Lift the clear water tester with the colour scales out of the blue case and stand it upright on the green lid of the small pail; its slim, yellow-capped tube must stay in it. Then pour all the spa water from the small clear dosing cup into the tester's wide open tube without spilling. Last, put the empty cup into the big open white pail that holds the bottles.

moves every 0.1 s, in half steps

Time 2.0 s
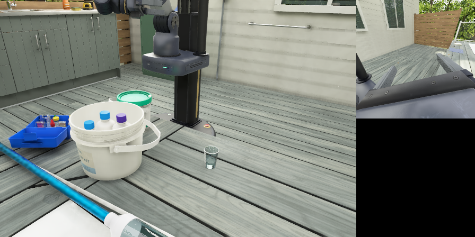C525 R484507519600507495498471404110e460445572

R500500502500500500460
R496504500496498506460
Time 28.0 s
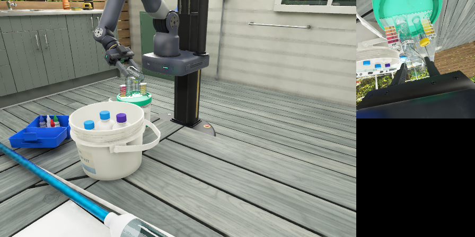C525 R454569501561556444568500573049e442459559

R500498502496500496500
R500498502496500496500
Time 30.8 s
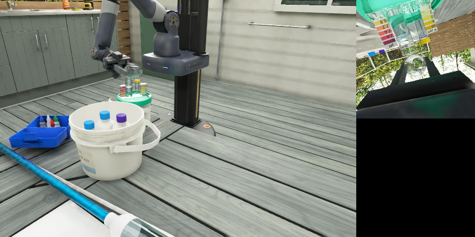C525 R452567502572519433568500573049e427475556

hold
R500490496500496508500
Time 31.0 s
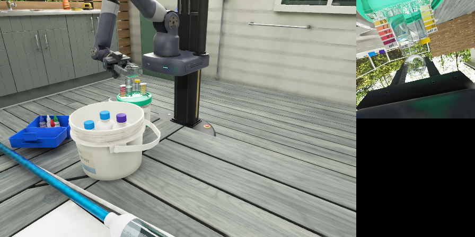C525 R452567502572519433568500573049e427475556

R499482488499490518500
R501484476496480532500
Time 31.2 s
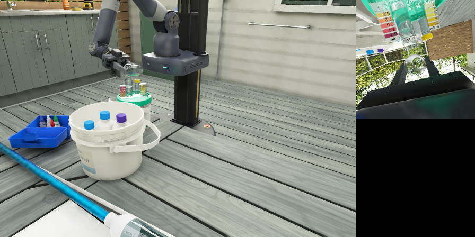C525 R452565501573523436565504576049e430472556

R500492464492472546500
R499496452491464559500
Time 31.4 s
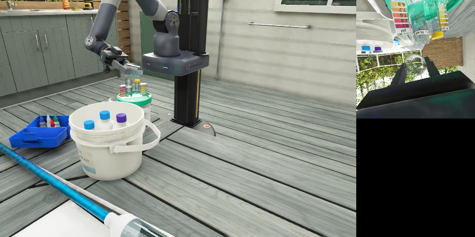C525 R453564496574538445552520583049e434468556

R499502446491462565500
R497504444491462565500
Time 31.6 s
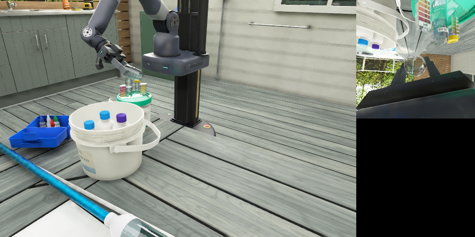C525 R452565489570554454532533589049e440465554

R495506442491462565500
R493506440491462565500
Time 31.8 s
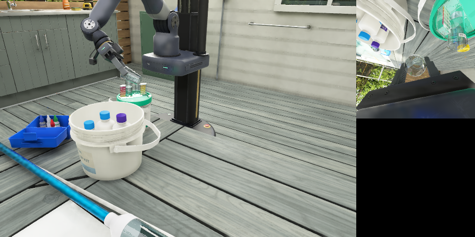C525 R452566483562569462509541591049e446463552

R493506440491464563500
R491502438491464563500
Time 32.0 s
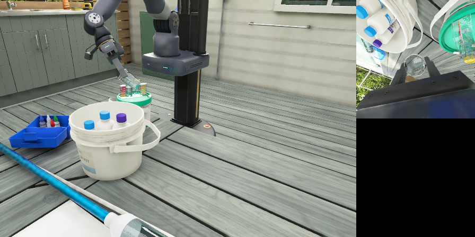C525 R451567476549581467487544589049e451462550

R491502436491462565500
R489502437492460567500
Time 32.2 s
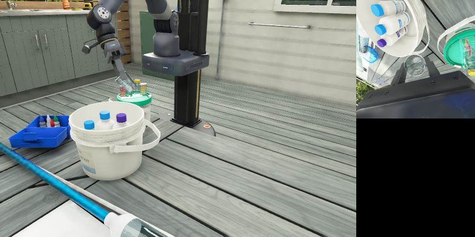C525 R450567469532590471463540584049e457462547

R489500439491462565500
R489498439489462565500
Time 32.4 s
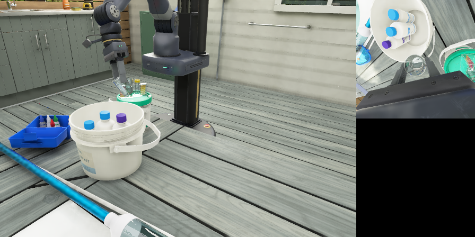C525 R449567462514595471443531576049e462462545

R489498439491462565500
R491498444493464558500
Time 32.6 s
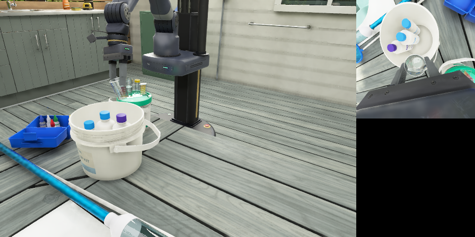C525 R448567455495595469427518566049e467464542

R492500454493470550500
R492502470494478538500
